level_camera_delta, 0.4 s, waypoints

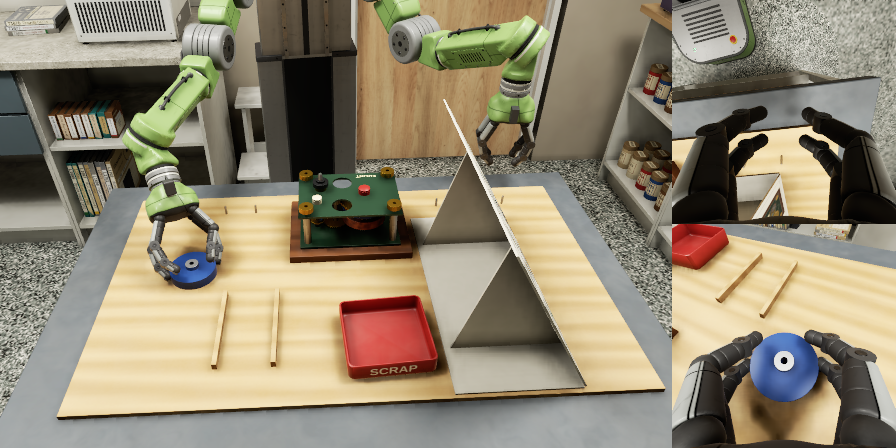R -269 658 737, 35 64 -69, -89 0 -45, 46, tips 18 -31 147, 18 31 147, -18 46 147, -18 -46 148. L 354 629 1046, 0 100 1, 99 0 -11, 38, tips 18 27 147, 18 -27 147, -18 -27 147, -18 27 147. Base. Camera 698, -1 61 79, 100 2 0

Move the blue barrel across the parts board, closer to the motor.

R500500501500500500524t500485500i500515500m500461490r500539490 L500500500500500500501t500500500i500500500m500500500r500500500 B500500500
